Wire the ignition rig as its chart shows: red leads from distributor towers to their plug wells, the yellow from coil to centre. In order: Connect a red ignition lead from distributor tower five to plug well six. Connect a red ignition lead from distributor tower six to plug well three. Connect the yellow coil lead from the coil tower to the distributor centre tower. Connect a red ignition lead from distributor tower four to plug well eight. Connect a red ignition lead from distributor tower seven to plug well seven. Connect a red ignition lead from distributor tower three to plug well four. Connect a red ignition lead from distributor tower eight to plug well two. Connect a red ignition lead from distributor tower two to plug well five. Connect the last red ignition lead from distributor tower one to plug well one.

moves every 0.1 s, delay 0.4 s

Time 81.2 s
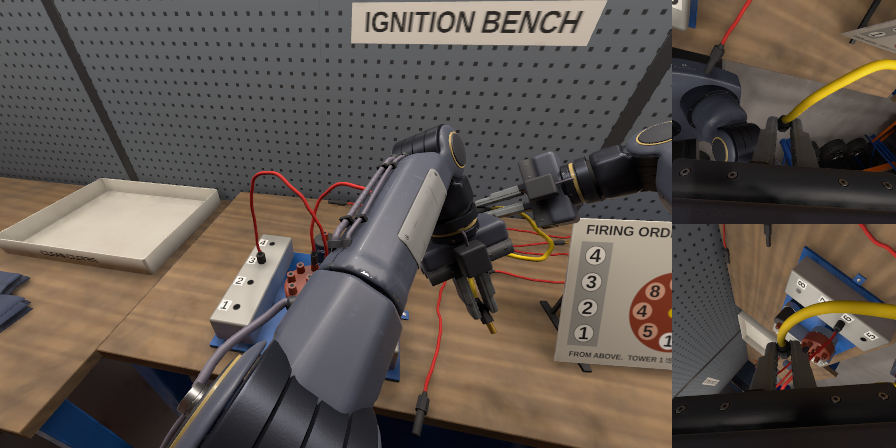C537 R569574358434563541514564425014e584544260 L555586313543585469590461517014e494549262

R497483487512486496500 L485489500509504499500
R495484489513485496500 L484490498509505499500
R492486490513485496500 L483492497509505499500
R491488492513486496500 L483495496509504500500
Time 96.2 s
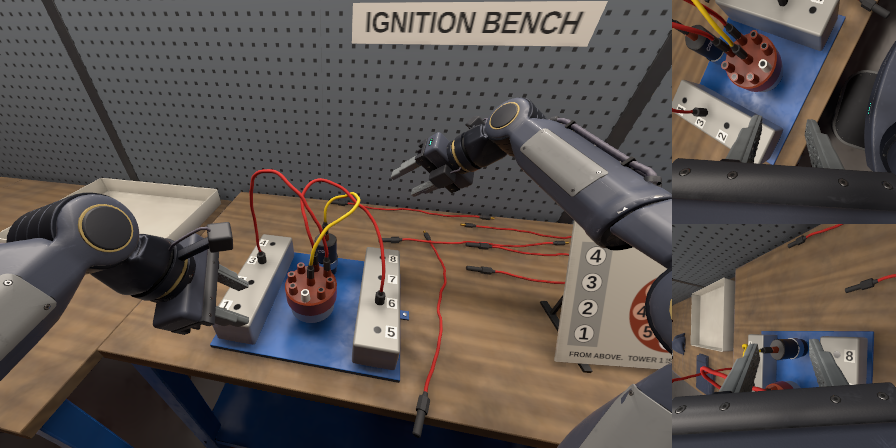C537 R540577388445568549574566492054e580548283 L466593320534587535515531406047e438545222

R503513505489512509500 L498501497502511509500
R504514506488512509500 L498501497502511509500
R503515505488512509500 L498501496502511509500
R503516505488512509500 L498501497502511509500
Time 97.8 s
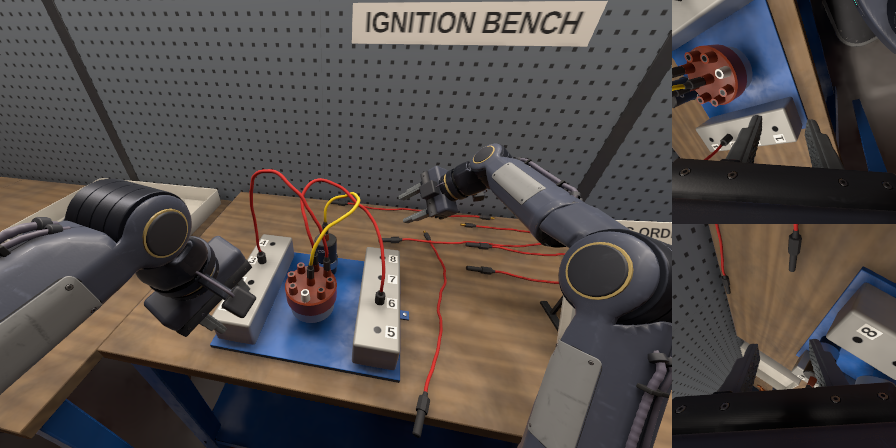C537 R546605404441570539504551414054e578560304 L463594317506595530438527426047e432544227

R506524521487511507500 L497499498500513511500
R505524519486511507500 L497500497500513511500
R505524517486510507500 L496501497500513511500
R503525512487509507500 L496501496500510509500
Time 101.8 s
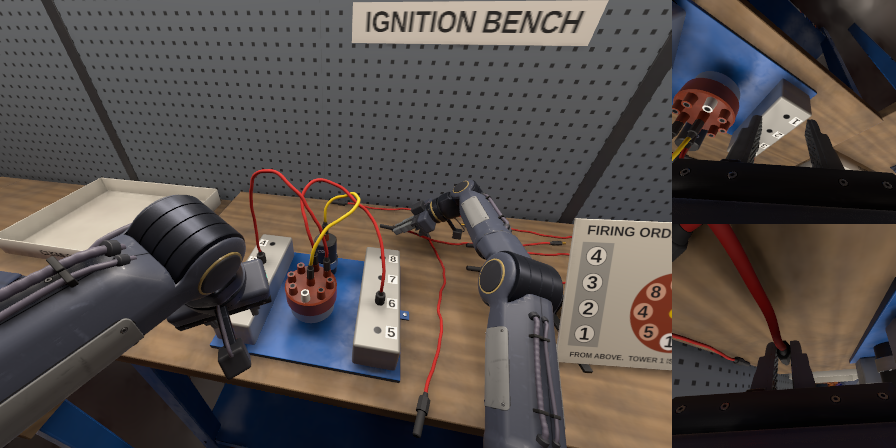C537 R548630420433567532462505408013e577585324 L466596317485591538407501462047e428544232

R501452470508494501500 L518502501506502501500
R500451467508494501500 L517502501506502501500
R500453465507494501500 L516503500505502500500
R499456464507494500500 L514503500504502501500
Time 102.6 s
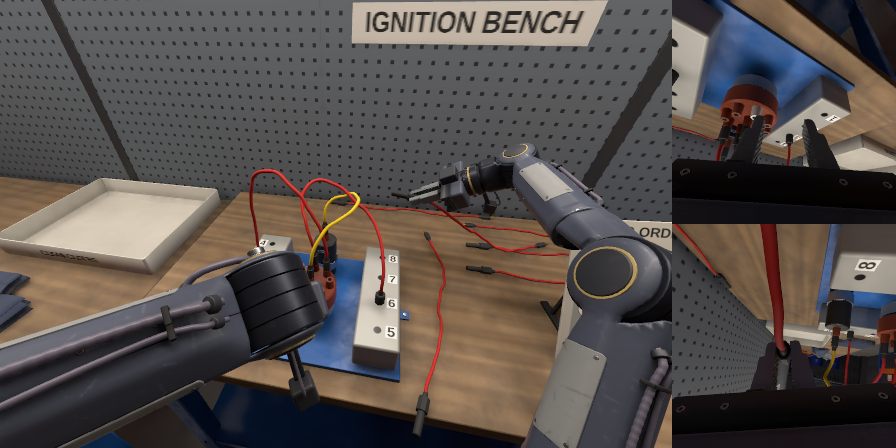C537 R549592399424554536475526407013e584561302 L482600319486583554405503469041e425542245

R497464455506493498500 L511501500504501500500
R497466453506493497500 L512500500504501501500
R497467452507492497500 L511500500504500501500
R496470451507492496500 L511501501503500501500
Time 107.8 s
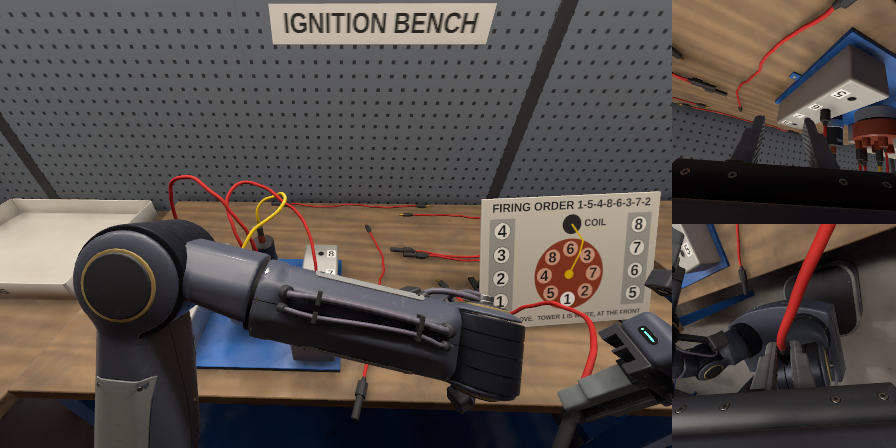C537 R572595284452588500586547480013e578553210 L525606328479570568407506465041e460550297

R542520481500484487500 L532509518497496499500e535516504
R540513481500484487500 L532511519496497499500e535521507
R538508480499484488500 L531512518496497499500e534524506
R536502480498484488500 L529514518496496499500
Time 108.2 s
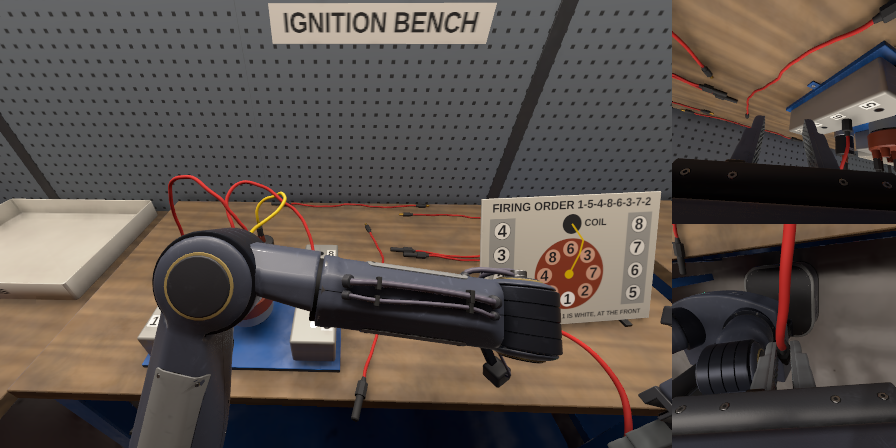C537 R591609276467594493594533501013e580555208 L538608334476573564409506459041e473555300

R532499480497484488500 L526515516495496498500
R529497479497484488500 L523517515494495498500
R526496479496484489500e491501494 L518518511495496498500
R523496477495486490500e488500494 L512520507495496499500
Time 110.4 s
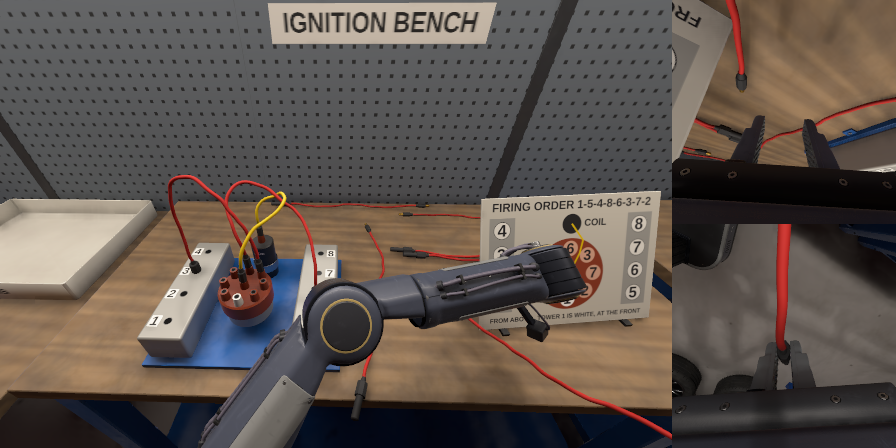C537 R626613252514597478585500553013e575560199 L563627349471584545416500445041e503579305

R468502484499505500500e465499493 L499497485503507501500
R467501485499505500500e465500494 L501498485504508501497
R467501484499505500500e462502495 L504500486504508501500
R470501483499505500500e462503496 L507502488504507501500
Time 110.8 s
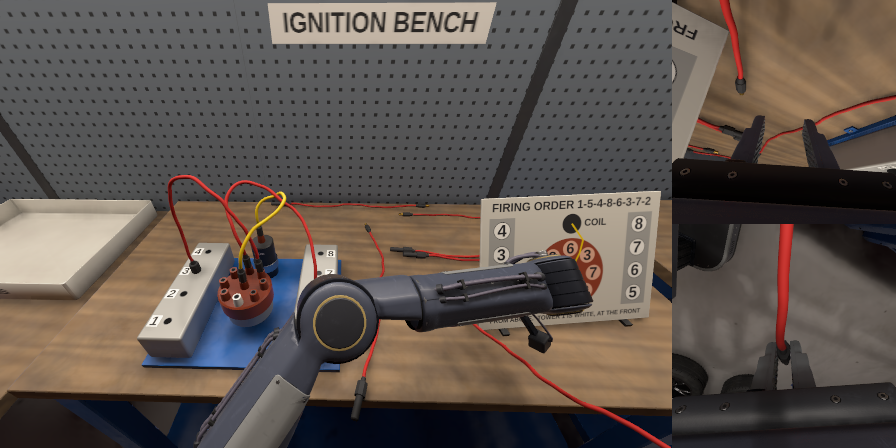C537 R618614248514596476587500549013e571562196 L563627345473582550413501451041e502577304

R474502482499505500500e464506496 L511505491503507502500
R481502479499505500500e465506498 L514507492503507502500
R488502475499505500500e465505501 L515508492504508501500
R493501471499505500500e475509496 L515508492504508501500
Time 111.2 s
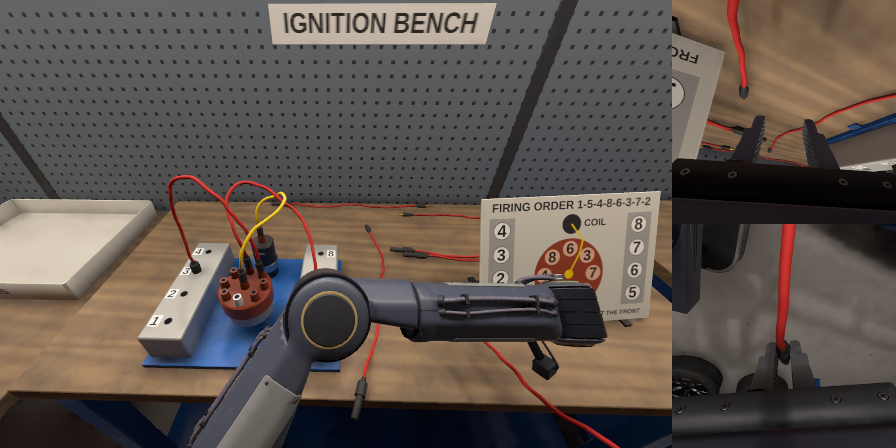C537 R605615242513596474590500543013e556562193 L564626340477579557408502461041e499573303

R496501469499505500500e488518486 L515508492504507501500
R498502470499505500500e498525480 L515508492504507501500
R498502470499505500500e502528479 L514508493503507501500
R498501470499505499500e500528480 L512506494503506501500
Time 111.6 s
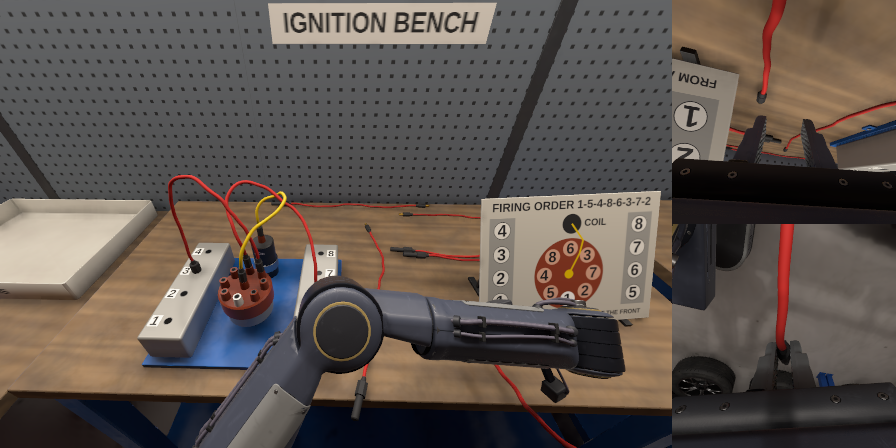C537 R599616232511595472593500536013e541564192 L570629336482576563404501471038e503574300

R498501471498504499500e497524485 L509504496502505500500
R498501475498504500500e496518489 L505503497501503500500
R498501481499503500500e499516491
R499500489e501511494
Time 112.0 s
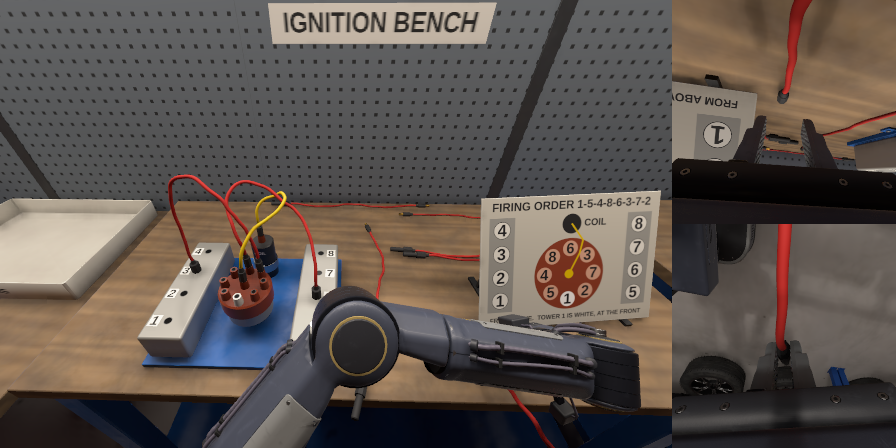C536 R598617220509595470596500530013e538574185 L577633333487572568402500481038e507576298

R499500495e501506497
Re501501499
hold
R499499500500501500500
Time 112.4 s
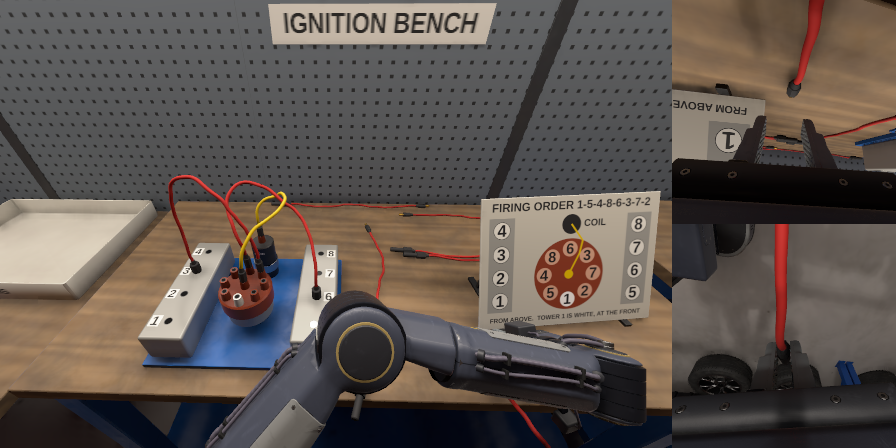C536 R598618210508595469597500525013e537584179 L579634333489571570401500484038e509577297

hold
hold
hold
hold
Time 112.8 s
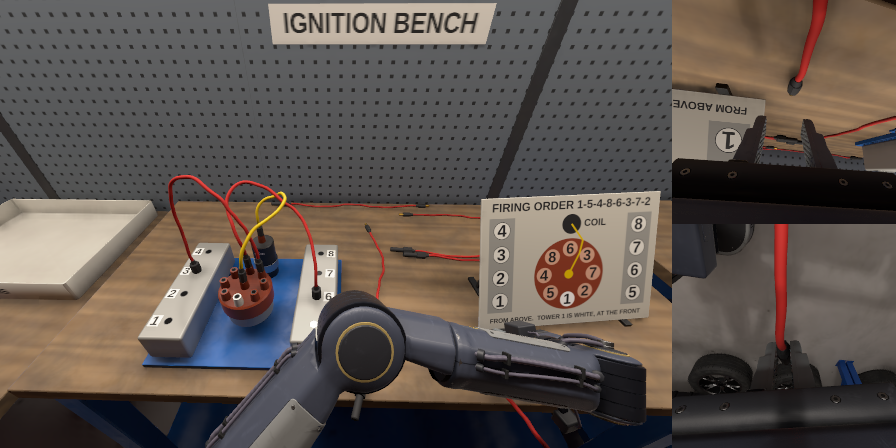C536 R598618210508595468597500525013e537584179 L579634332489571570401500484038e509577297

hold
hold
hold
hold
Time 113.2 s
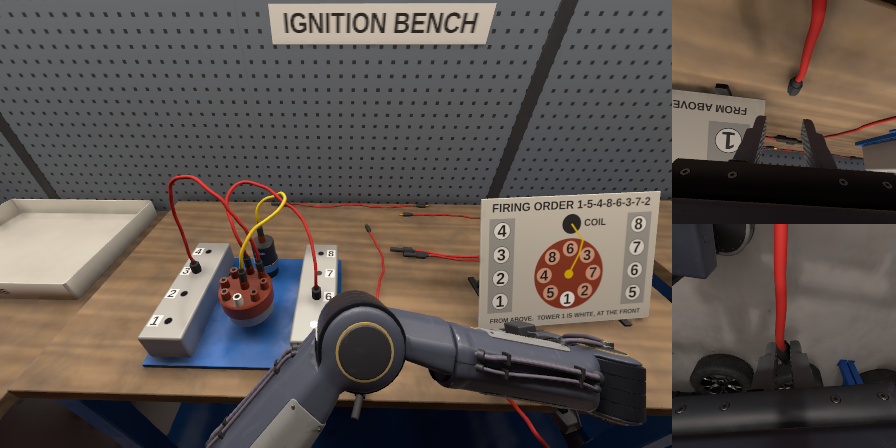C536 R598617210508595468597500524013e537584179 L579634332489571570401500484038e509577297

hold
hold
hold
hold
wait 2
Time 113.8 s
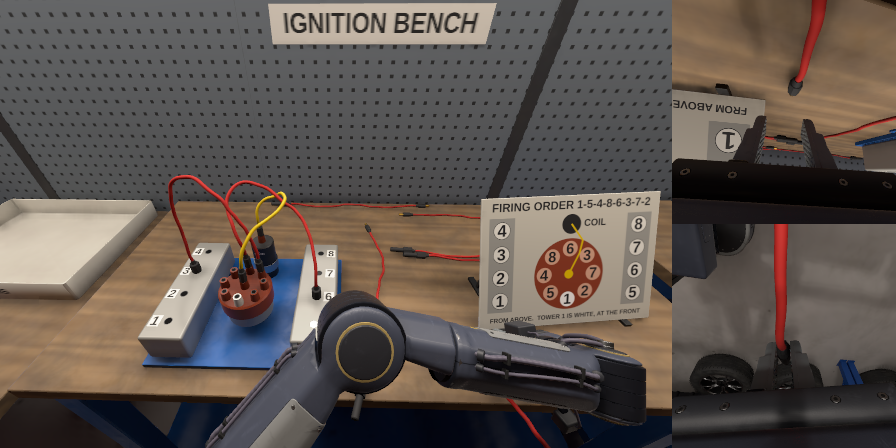C536 R598617210508595468597500524013e537584179 L579634332489571570401500484038e509577297

hold
hold
hold
hold
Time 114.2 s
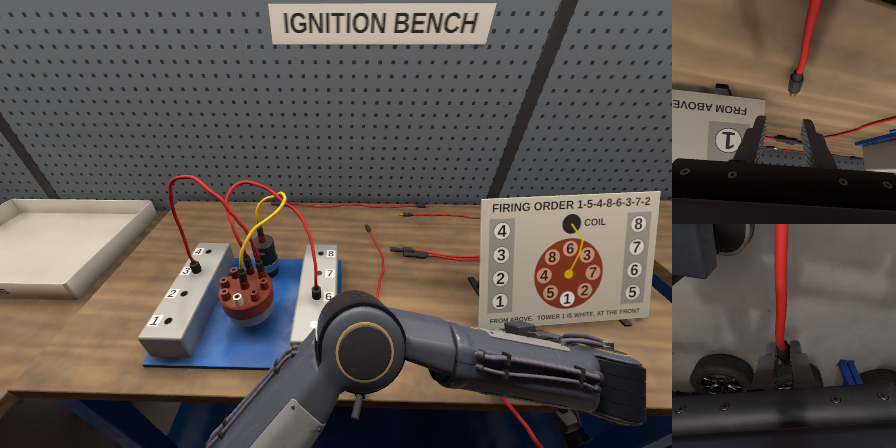C536 R598617210508595468597500524013e537584179 L579634332489571570401500484038e509577297

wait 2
L497504499500500500494
L495510497500501500500
L494517496
L494520496500501500500
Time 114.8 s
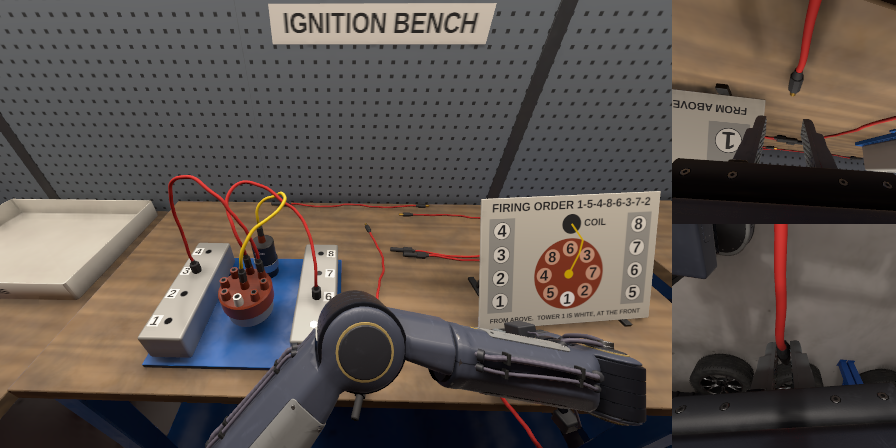C536 R598617210508595468597500524013e537584179 L579634332489571570401500484038e509577297

L495521498
L497518499e502508505
L498513500
L499508500
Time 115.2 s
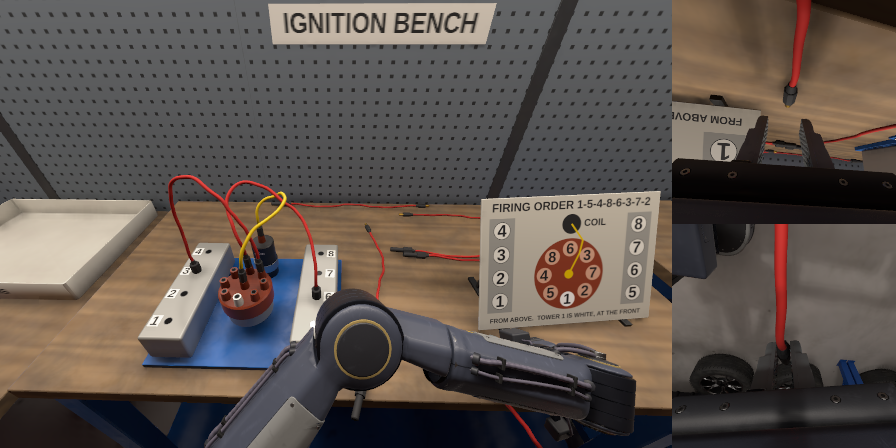C536 R598617210508595468597500524013e537584179 L577639331490571570401500485032e508577298

hold
hold
L499499500500500500468
hold
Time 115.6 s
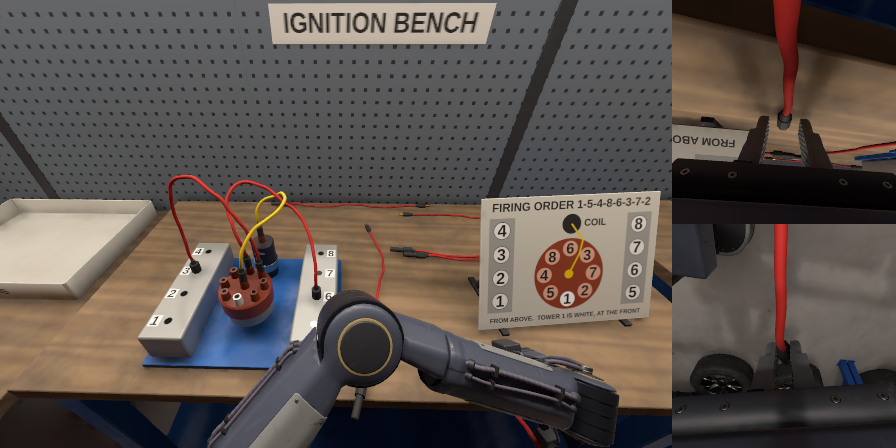C536 R598617210508595468597500524013e537584179 L576646331490571570401500486032e509579299

hold
hold
hold
hold
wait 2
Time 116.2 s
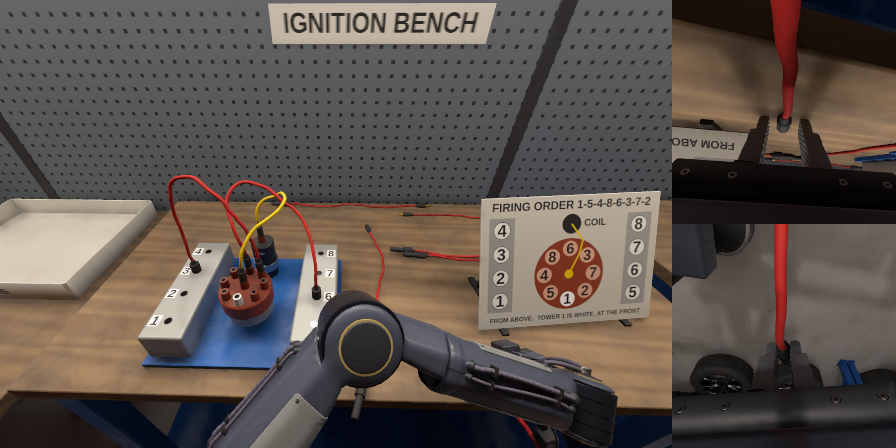C536 R598617210508595468597500524013e537584179 L576646331490571570401500486018e509580299

hold
L500493500
R498500501 L499485500
R496499508501498500500 L497475499501497498500
R492497518502496501500 L493470498501494496500
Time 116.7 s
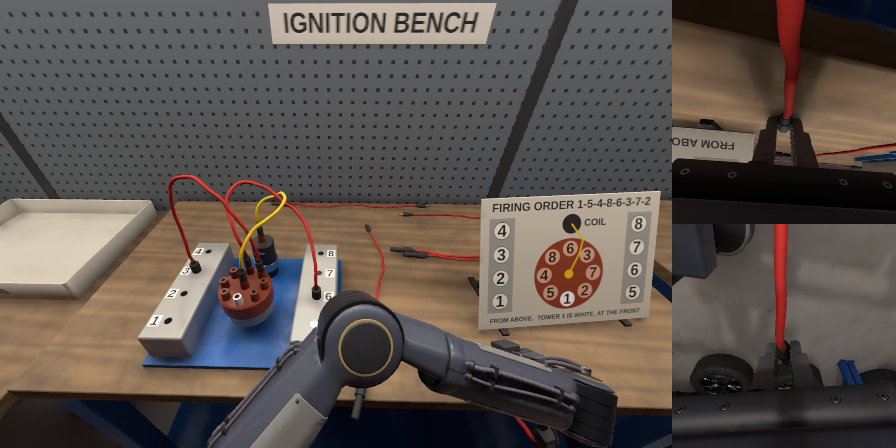C536 R598617210508595468597500524013e537584179 L576646331490571570401500486014e509580299

R488496532504493502500e499484509 L486469497501490494500
R485496543506491503500e500478513 L478472496501486493500
R485495551507490504500e502472517 L469473494502484491500
R487495553507490504500e504469521 L462474492502484490500e472477503
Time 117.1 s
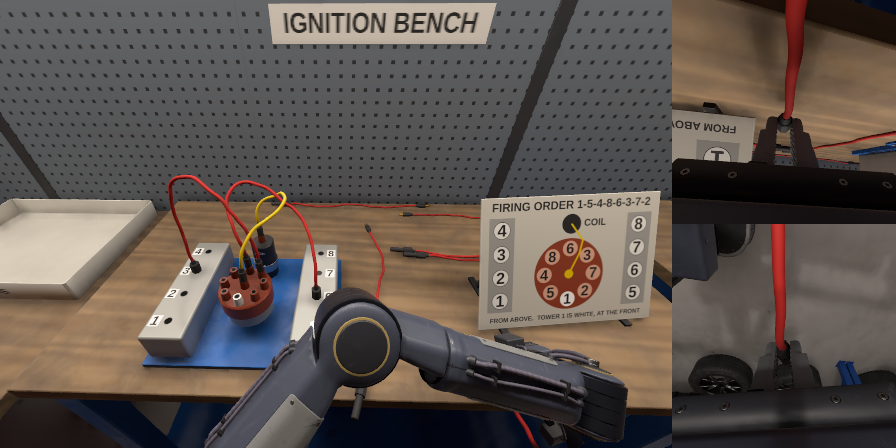C536 R597617212508595469597500526013e537584179 L576639331489570570401502483014e508577298

R489495553507490505500e507469522 L456474491502484489500e465475504
R490495554508490505500e516472520 L452473490501484488500
R490495553508490505500 L451474490501485488500
R490495552508491505500 L450474491501486488500
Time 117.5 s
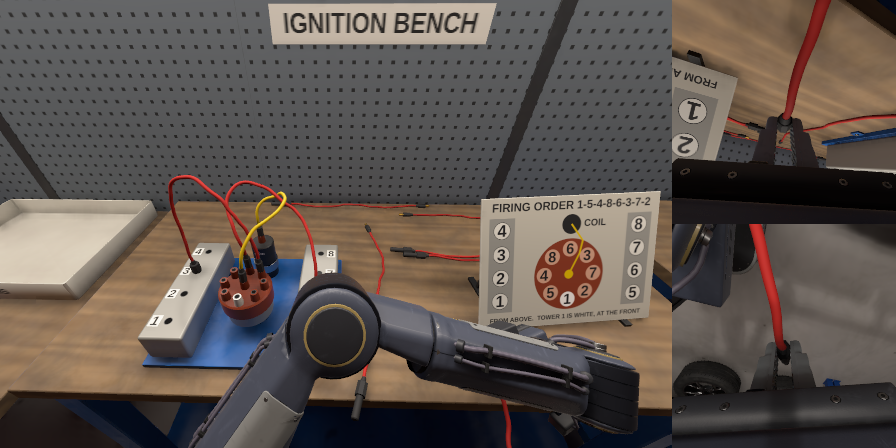C536 R591616230507597477593502538013e537575184 L566628328484570569407513465014e501569297

R489494552508491506500 L449474492501486487500
R488493550508491506500 L451474492500486487500
R486492549507491506500 L451473493500486487500
R484491548507491506500 L452473494500487486500e445484481
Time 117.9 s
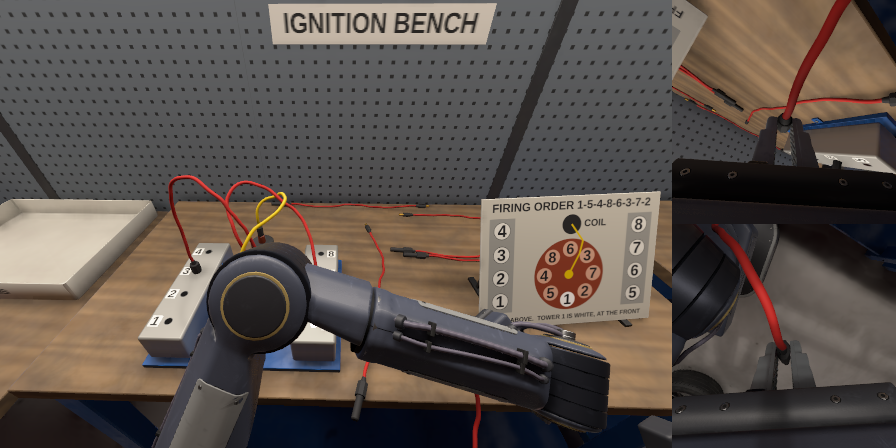C537 R587614252503599487586504551013e543563192 L547617324482572567421530447014e485558298

R482490548507491506500 L452474495501487486500
R481490548507492506500 L453475495501487485500
R480490546507492506500 L454477494501487485500
R478489545507492507500 L454478494500487485500
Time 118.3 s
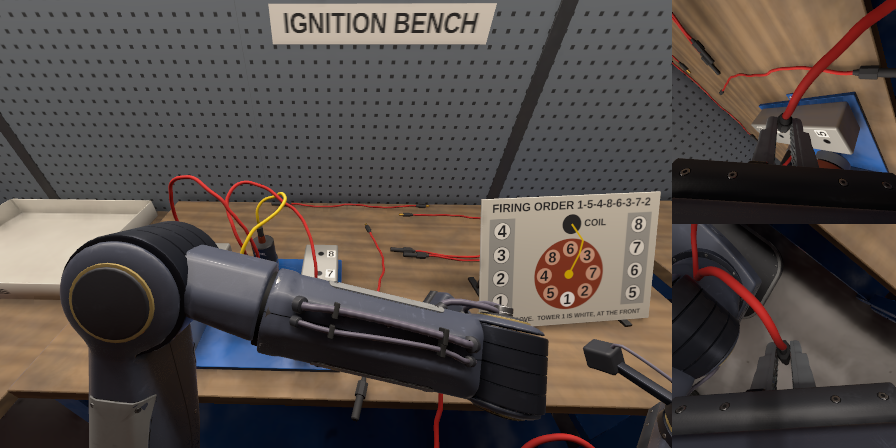C537 R582611272496600495578506562013e555555201 L527606321483574565440544434014e463548292

R477489544507492507500 L455481494500488485500
R476489544507492507500 L455484493501488484500
R474488543507493507500 L455489492501489484500
R473488541507493506500 L456493490500489485500
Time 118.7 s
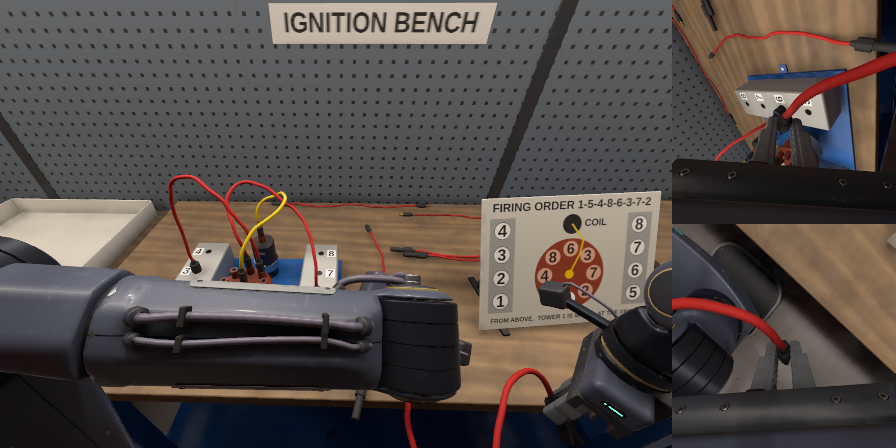C537 R574607292487599503569507572013e566549212 L507596319487576564463556426014e440542278

R472488540506493506500 L456497489500489484500
R471488541506493507500 L455500488500489484500
R469488541506494507500 L454504487500490484500
R467488540507494507500 L455507487500490484500
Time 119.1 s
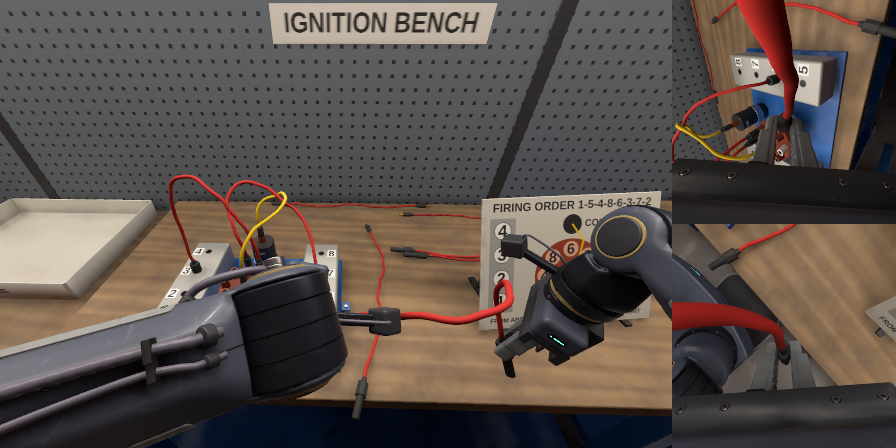C537 R564603310476597510561506579013e574545224 L489591316495578563490562422014e423543249

R467488539507494507500 L457510489499490484500
R466488539506495507500 L458511492499490483500
R465488540506495507500 L459510496498490483500
R464488539506495507500 L461508500498491484500
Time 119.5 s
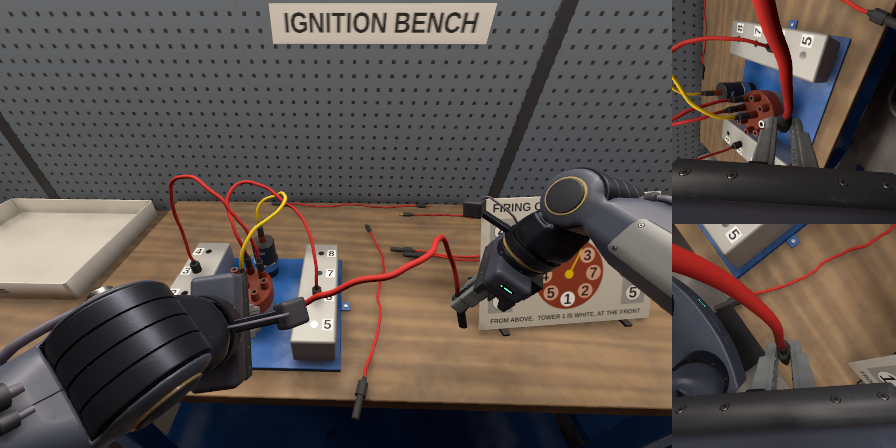C537 R552598327466593515552505585013e580543239 L470591311504578563516562423014e417553219

R465489539506496507500 L465503508498491484500
R464490540505497507500 L469499516497491483500
R464492540505497507500 L474492526496491483500
R464493540505497507500 L480487534496492484500
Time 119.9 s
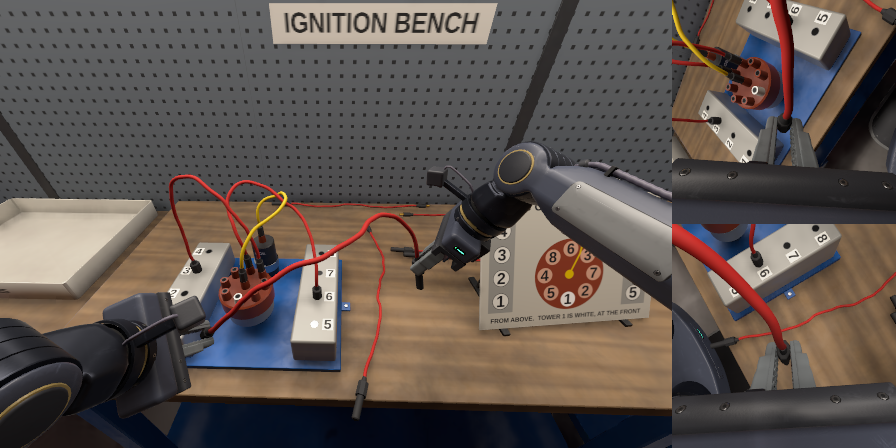C537 R537593343456588519544502590013e583543255 L453596308514577563541553426014e414566203

R466495537505499506500 L486482542496493485500
R467498536504500505500 L491479547496494485500
R469502532503502504500 L496480549495495485500
R471506530502503504500 L501483549494495485500
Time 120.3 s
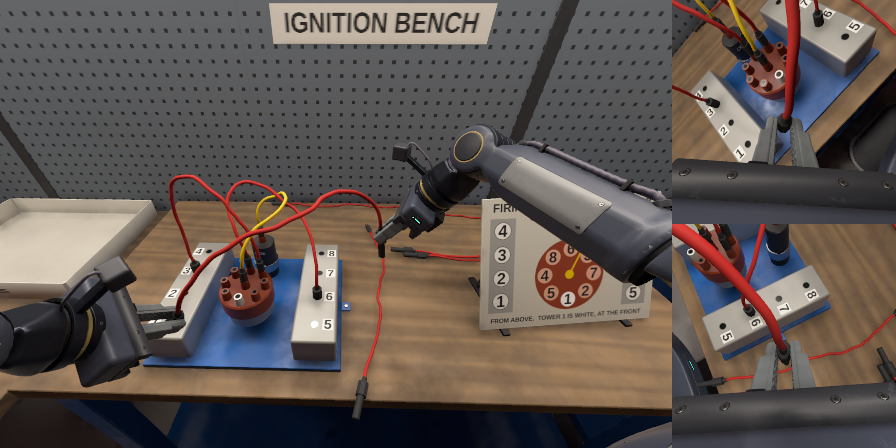C537 R522589360447582522539500592013e582545272 L441594316525575562561537430014e413566203

R474512525501505503500 L506493543494496486500
R478519520500506501500 L510504535494497488500
R480525514500504501500 L512516526496499493500
R482530510 L513526519498500497500
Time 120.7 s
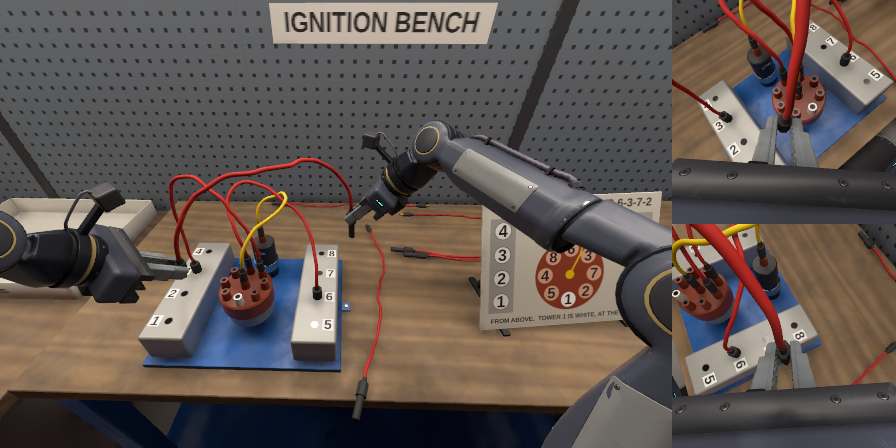C537 R508589374442577526540499592013e578549287 L437587336537572558573516434014e413554221

R482534509500501500500 L515532515
R483531508 L514531513
R487524505 L510525510
R492516503 L507517507
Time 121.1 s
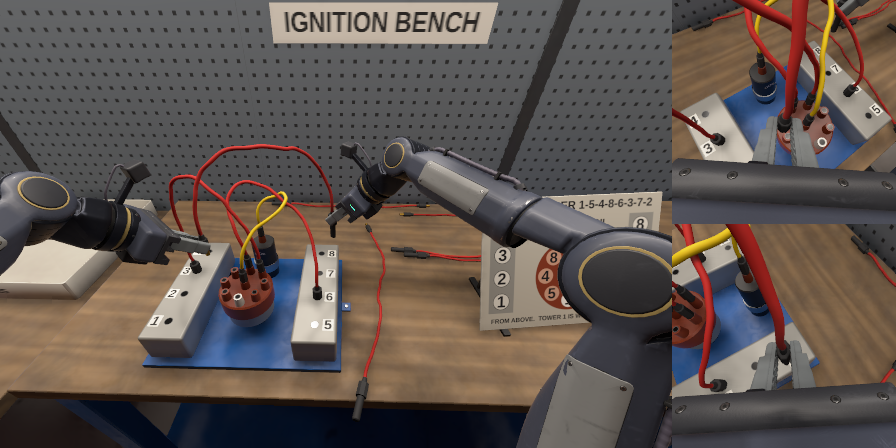C537 R498598383442576530545500589013e572552296 L441590350545571554576501435014e418546239

R496508501 L504508503
R499502500
L500499498
hold
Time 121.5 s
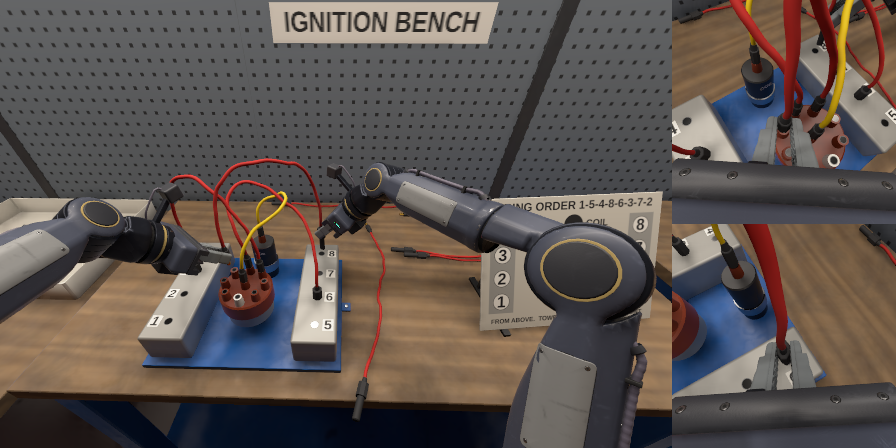C537 R492610386442576530546500589013e569556302 L446602356545571554576500435014e421544247

hold
L501499499
R501499499 L502499499
R502499499 L503499499
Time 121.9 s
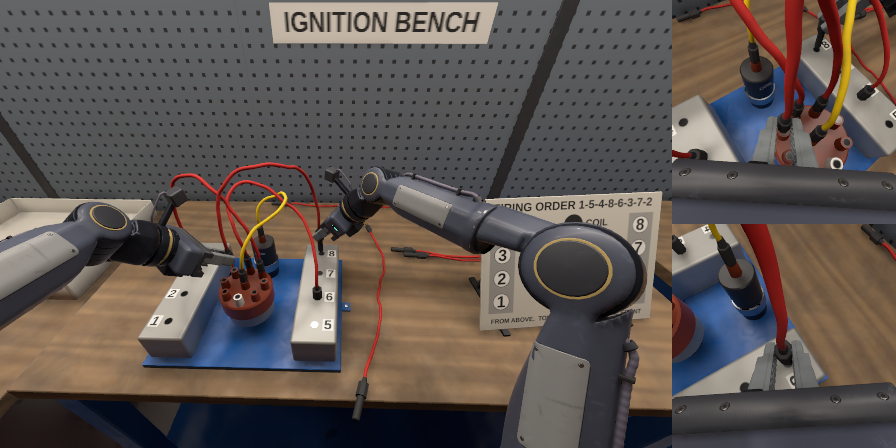C537 R491612386442576530546500589017e568557304 L446604356545571554576500435014e422543248

hold
hold
hold
R501500499
R501502499 L501501499500500499500
